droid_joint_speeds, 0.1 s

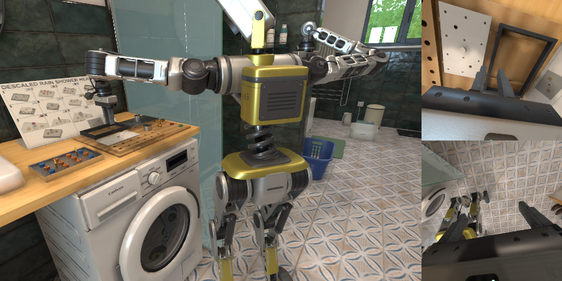R joints 149 88 -110 133 -60 116 -128, 241 -329 1130, 0 0 -100, 0 -100 0, 110. L joints -48 103 36 74 102 -80 123, 399 568 967, 0 0 -100, 76 65 0, 24. Torso joints 430. Base. Camera -689 356 1257, 90 -23 -37, -25 -97 -2

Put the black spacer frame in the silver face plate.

[0.00, 0.00, 0.00, 0.00, 0.00, 0.00, 0.00, 0.00, 0.00, 0.00, 0.00, 0.00, 0.00, 0.00, 0.00, 0.78, 0.000, 0.000, 0.000, 0.00]
